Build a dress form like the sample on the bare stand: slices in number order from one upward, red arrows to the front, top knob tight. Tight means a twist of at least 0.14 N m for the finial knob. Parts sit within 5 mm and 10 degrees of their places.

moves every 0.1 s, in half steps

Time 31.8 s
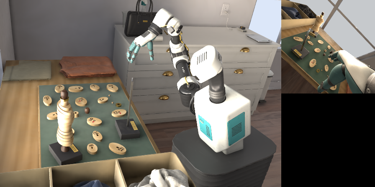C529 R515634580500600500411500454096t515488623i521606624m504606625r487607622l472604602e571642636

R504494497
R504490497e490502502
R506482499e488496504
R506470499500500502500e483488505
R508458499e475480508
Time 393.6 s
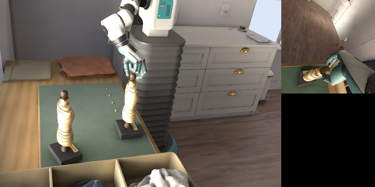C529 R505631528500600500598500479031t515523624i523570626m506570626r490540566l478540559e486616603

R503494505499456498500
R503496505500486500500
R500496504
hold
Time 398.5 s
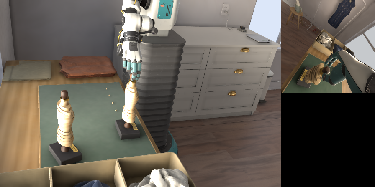C529 R505631527498600501518501402032t515523624i524570625m507570625r490540563l479539557e495632612

R501496506501384497500r500500502l500500502
R500496504501382497500r500500502
R502496504501384497500r500500502
R502494504501388497500
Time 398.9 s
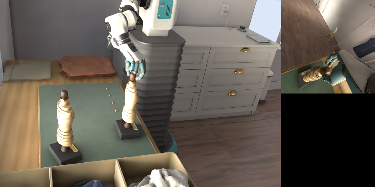C529 R505632528499600500588501452032t515523624i524570625m507570625r490540565l478539559e486621606

R501494506499410498500
R501494506499448498500
hold
hold
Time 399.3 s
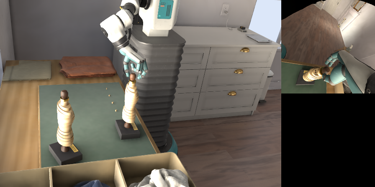C529 R505631528500600500600500491032t515523624i524570625m507570625r490540566l478539559e488612600

hold
Rt500504500i500495500m500496500
Rt500505500m500495500
R504496503i500495500
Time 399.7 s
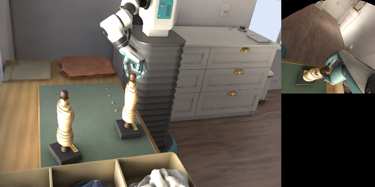C529 R505631528500600499600500491028t515525624i524567625m507568625r490540566l478539559e488612600

Rt500499500i500495500m500495500
Ri500495500m500495500
R504496503500502500500i500495500m500495500
Ri500495500m500495500
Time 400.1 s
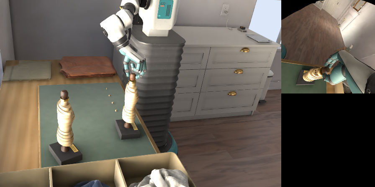C529 R505631528500600500600500490022t515524625i524561625m507562625r490540566l478539559e488612600

Ri500495500m500495500
R500496504498504501500i500494500m500499500
R499496503499530503500t501510498i499496498m499497498
R498498501501562502500t502520495i498493496m499493496r500500497l501501498
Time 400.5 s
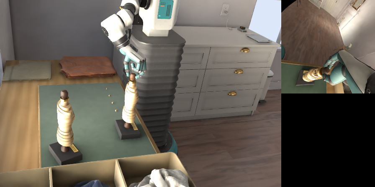C529 R505631528499600499599500483020t515523625i525557626m506560626r490540566l478539559e488614601

R499498503500582500500t502524493i497491495m499490495
R501496502500586500500t502519495i498492497m500492497r500500497l501500497
R501496502500586500500t502519495i498491497m500491496r500500497l500500498
R503496501500586500500t502522493i498489496m500490495l500500498
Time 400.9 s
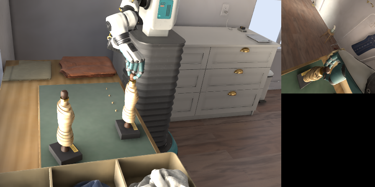C529 R505631527499600500575501434018t515526624i524558625m506560625r490540562l479539556e486625608

R502496504500586500500t503523493m499489495r500500497l500500498
R504496503500586500500t503525492i497488496m499488495r500500497l501501498
R503496501500586500500l501501498
R501496502501588502500i497488495r500501497l500501498
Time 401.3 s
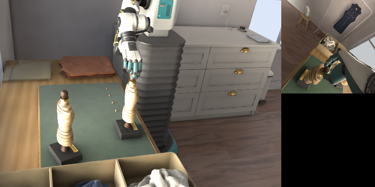C529 R505631527500600500526500403017t514527624i523558626m505560625r490540559l479540554e495632612

R501496502501588502500i498487495l500500498
R502496504501586502500
R502496504500586500500m500488494r499501499l500501498
R502496504502586499500
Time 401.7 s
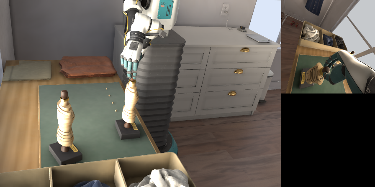C529 R504631527500600500468500405017t514527624i524558625m506560625r490541557l479541552e509632612

R502496504502586499500
R502496504503586501500r500501499
R504496505501586502500
R504496505501586502500
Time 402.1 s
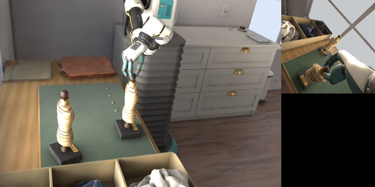C529 R504631527501600500425501433017t514527624i524558625m506560625r490542556l478542551e518626610

R504496505500580500500
R504496503502554499500
hold
hold
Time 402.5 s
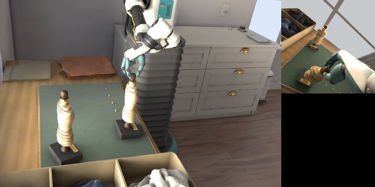C529 R504631527500600499404500473017t514527624i524558626m506560625r490542556l478542551e521619606

hold
R504496505t502513497i499494498m500493498
R504496505503492501500t499500500i500499500m500499500
R506496504503456501500t500498500i500502500m500502500
R506498504502414499500t500496500i500504500m500504500
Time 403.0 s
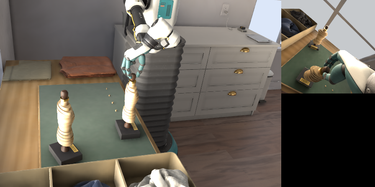C529 R504631527500600500406500465020t514526624i525560626m506562626r490542556l478542551e521621607

R504498505502388499500t500493499i500512499m500509499r500499502l500499501
R504498503500382500500t501496500i500511499m500508499r500497503l500498505
R503496501500382500500t501500500i499508499r500498506l500499504
R503496501500382500500i499501500m500501500r500499504l501498504
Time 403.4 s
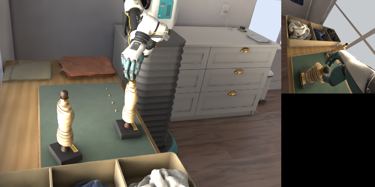C529 R505631527500600501458500409035t514521624i524572625m506571625r490540559l478540554e512632612

R502496504500384500500r500500503l501499504
R502496504499384498500r500500502l501499504
R503498505499384498500t500501500i500499500r500500502
R503496505501382497500r500500502
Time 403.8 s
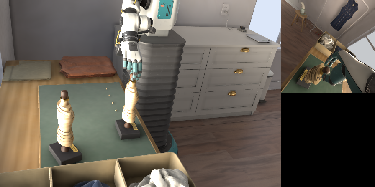C529 R505631527499600500525500403032t515523624i524570625m506570625r490540563l479539558e493632612

R503496505502382499500r500500502l500500501
R502494504502384499500r500500502
R502496504501388497500r500500502
R500494504501394497500
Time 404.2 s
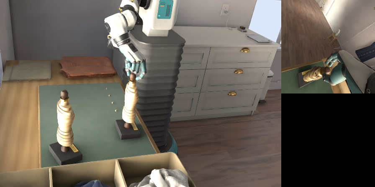C529 R505632528499600500591501458032t515524624i524570625m506570625r490540565l478539559e486620605

R501494506499426498500
R503494505499464498500
hold
hold
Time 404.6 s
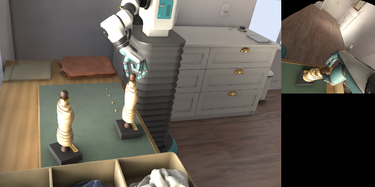C529 R505631528500600500600500491032t515523624i524570625m506570625r490540566l478539559e488612600

hold
Rt500504500i500495500m500495500
hold
Rt500501500
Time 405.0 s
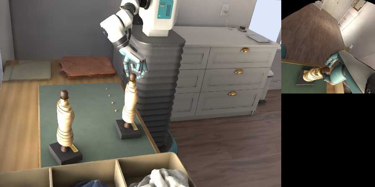C529 R505631528500600500600500490027t515525624i524567625m506567625r490540566l478539559e488612600

Rt500499500i500495500m500495500
R502496504500502500500m500495500
Ri500495500
R502496504i500495500m500495500
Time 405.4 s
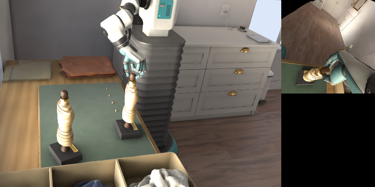C529 R505631528500600500599500489023t515524624i524562625m506561625r490540566l478539559e488612600

Ri500495500m500495500
R502496504498514501500i500495500m501500500
R501496502498544501500t501505499i499498499m500498499
R499498503501570502500t501515497i498495498m500494497r500501498l501501498
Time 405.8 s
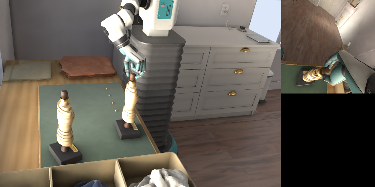C529 R505631528499600499598500478021t514523624i524558626m506560626r490540566l478539559e487615602

R499498503500582500500t502521495i498492497m499491496r500500497
R501498502500586500500l501500497
R501496502500586500500t503521494i498490496m499489495r500500497l501500497
R501496502500586500500t503523493i498489496m500487495r500500497
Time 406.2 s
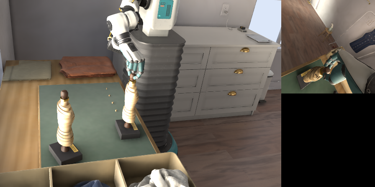C529 R505631528499600500571500429018t514526624i524558625m506560626r490540563l479539556e486627609

R501498502500586500500t503526492i498488495m500486494r500500497l500500498
R501496502500588500500t503523493i498489496m500488495r500500497l500500498
R501498502501588502500t503525491i498488495m499486493l500500498
R501498502501586502500r500501497l500501498
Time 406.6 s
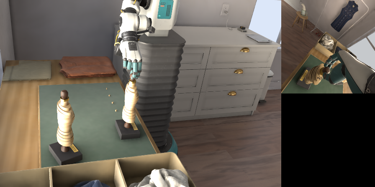C529 R505631527500600500519500402017t514527624i524558625m507561626r490540559l479540554e496633612

R502496504503586501500l500501498
R500496504502586499500t504525492
R500496504502586499500r499501499l500501499
R500496504501586502500
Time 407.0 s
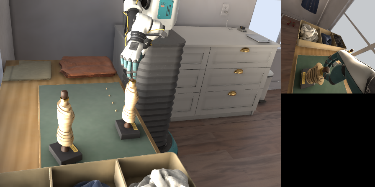C529 R505631527501600500469500405017t514527624i525557625m506561626r490541557l479541552e510632612

R502496504501586502500
R502496504501586502500r500501499l500501499
R502496504502586499500
R502496504502586499500
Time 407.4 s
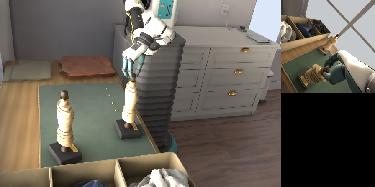C529 R504631527500600499422500438017t514527624i525557625m506561626r490542556l478542551e519626609

R502496504502572499500
R504496505501542502500
hold
hold
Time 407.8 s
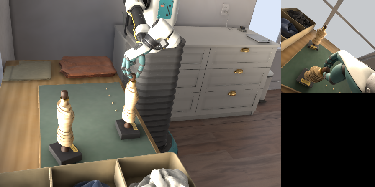C529 R504631527500600499404499474017t514527624i525557625m506561626r490542556l478542551e521619606

hold
R504496505504498498500t502514497i498494498m499492497
R504498505504490498500t500501500i500499500m500499500
R504498505504454498500t500498500i500502500m500502500
R504498505501414497500t500496500i500503500m500504500
